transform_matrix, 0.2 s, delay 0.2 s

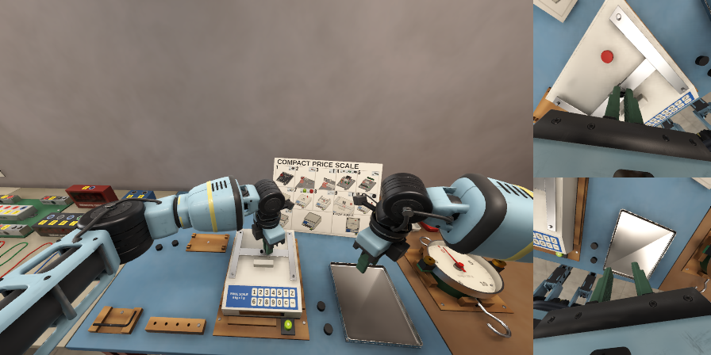R 379 -237 185, 1 0 -100, 51 -86 0, 33. L 470 9 104, -1 0 -100, -88 -48 1, 9. Base. Camera 117 3 602, 84 3 -55, 3 -100 0
right matrix: 0.862 0.508 0.006 0.379 0.508 -0.862 0.002 -0.237 0.006 0.001 -1.000 0.185; gripper: 0.033
left matrix: 0.482 -0.876 -0.008 0.470 -0.876 -0.482 -0.003 0.009 -0.001 0.008 -1.000 0.104; gripper: 0.009
base: 0.000 0.000 0.000

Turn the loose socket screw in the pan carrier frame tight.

right matrix: 0.861 0.508 0.006 0.379 0.508 -0.861 0.002 -0.237 0.006 0.001 -1.000 0.185
left matrix: -0.325 -0.946 -0.009 0.466 -0.946 0.325 -0.005 0.010 0.008 0.007 -1.000 0.104; gripper: 0.006
